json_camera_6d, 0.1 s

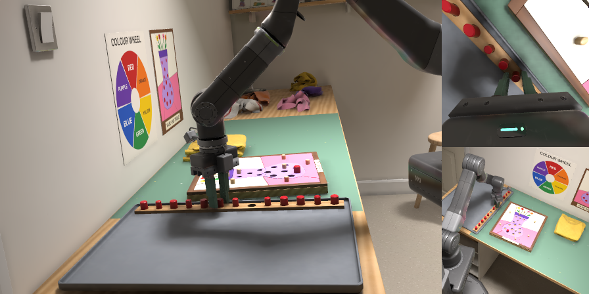R -4 124 1188, 10 97 22, 71 -23 66, 27. Base. Camera 420, -10 -97 -23
{"arm": {"position": [-0.004, 0.124, 1.188], "rotation": [-0.694, -0.092, 0.715, 0.713, -0.229, 0.662], "gripper": 0.027}, "base": [0.000, 0.000, 0.000]}

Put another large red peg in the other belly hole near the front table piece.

{"arm": {"position": [-0.004, 0.124, 1.188], "rotation": [-0.694, -0.098, 0.713, 0.713, -0.225, 0.663], "gripper": 0.010}, "base": [0.000, 0.000, 0.000]}
